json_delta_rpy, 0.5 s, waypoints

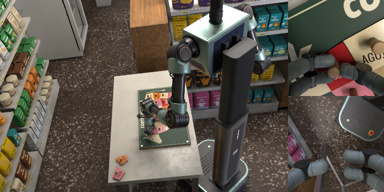R 217 -236 899, -4 4 -100, -51 86 6, 18, tips 0 -18 129, 12 17 131, -12 17 130. L 221 374 841, -4 3 -100, 43 -90 -5, 3, tips 0 11 129, 12 -9 131, -12 -9 130. Base. Camera -803 1048 2375, 60 -39 -70, -64 -76 -12

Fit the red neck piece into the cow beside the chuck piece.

{"right": {"position": {"x": 0.2, "y": 0.0, "z": -0.1}, "rotation": {"roll": 0.0, "pitch": 0.1, "yaw": 0.0}, "thumb": {"thumb_x": 0.0, "thumb_y": -0.2, "thumb_z": 0.1}, "index": {"index_x": 0.0, "index_y": 0.0, "index_z": -0.6}, "middle": {"middle_x": 0.0, "middle_y": 0.6, "middle_z": -0.1}}, "left": {"position": {"x": 0.1, "y": -0.1, "z": 0.2}, "grip": 0.10, "thumb": {"thumb_x": 0.0, "thumb_y": 4.6, "thumb_z": 0.0}, "index": {"index_x": 0.0, "index_y": -4.5, "index_z": 0.0}, "middle": {"middle_x": 0.0, "middle_y": -5.7, "middle_z": 0.0}}}
